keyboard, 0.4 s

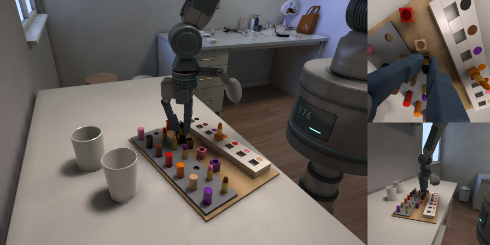R 12 366 601, 3 100 -1, 99 -3 -14, 12. Base. Camera 419, 1 50 87, 100 -3 0

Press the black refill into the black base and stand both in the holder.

> d1 f20 x12
